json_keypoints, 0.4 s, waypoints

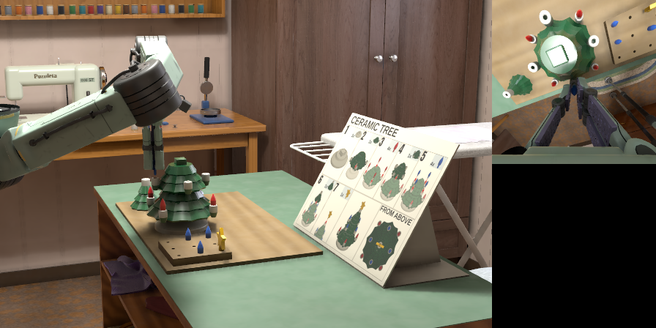R 599 121 171, 0 0 -100, -46 -89 0, 10. Base. Camera 61 -1482 535, 42 88 -22, 90 -43 0
{"arm": {"points": [598.9, 120.7, 291.3, 605.9, 134.1, 171.3, 592.1, 107.7, 171.3]}, "base": [0.0, 0.0, 0.000]}

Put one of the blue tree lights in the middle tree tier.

{"arm": {"points": [598.9, 120.5, 273.9, 603.7, 129.6, 153.9, 594.4, 111.8, 153.9]}}
